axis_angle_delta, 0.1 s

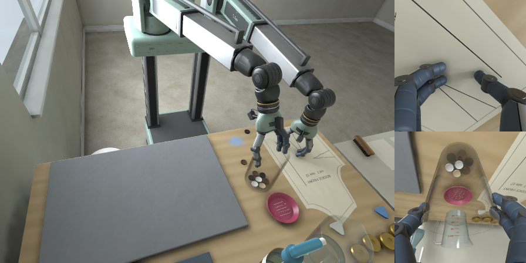R 811 37 142, 44 12 -89, -28 96 0, 91, tips 0 -55 146, 12 53 147, -12 53 147. L 725 236 17, 1 0 -100, -80 -60 0, 42, tips 0 30 145, 12 -29 146, -12 -29 147. Camera 1142 -363 679, -64 28 -72, 31 95 9

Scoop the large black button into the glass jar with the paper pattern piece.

right position: -0.2 -3.1 0.2; rotation: 0.06 -0.96 -0.26 0.1; gripper: 7.6; thumb: 0.0 3.2 -0.3; index: 0.0 -2.9 -0.2; middle: 0.0 -2.9 -0.2
left position: 0.0 0.0 0.0; rotation: -0.88 0.43 0.18 0.1; gripper: 4.3; thumb: 0.0 0.0 0.0; index: 0.0 0.1 0.0; middle: 0.0 -0.2 0.0
